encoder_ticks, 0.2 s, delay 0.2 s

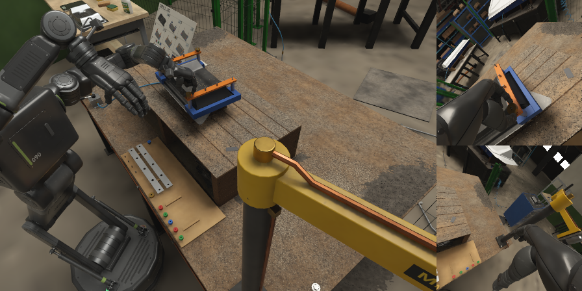R joints 130 2 -80 71 -90 101 -111, 431 71 639, 0 0 -100, 100 0 0, 96, tips 15 -12 123, 21 106 124, 4 106 125, -13 107 122, -28 104 102. L joints 67 79 -45 116 57 -104 73, 406 459 399, 0 0 -100, -67 -74 0, 11, tips 13 -29 124, 18 -65 125, 6 -44 70, -10 -42 62, -21 -40 55. Torso joints 378. Base. Camera 885 -399 1090, -27 63 -73, 94 33 -5
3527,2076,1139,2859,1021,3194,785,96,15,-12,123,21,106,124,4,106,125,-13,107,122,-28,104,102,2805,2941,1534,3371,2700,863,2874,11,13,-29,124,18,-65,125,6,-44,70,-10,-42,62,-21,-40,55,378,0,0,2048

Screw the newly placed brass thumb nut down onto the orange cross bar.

3528,2076,1139,2859,1021,3194,785,96,15,-12,123,21,106,124,4,106,125,-13,107,122,-28,104,102,2804,2942,1533,3371,2700,864,2874,0,4,-41,123,25,-53,124,6,-44,70,-10,-42,62,-21,-40,55,378,0,0,2048
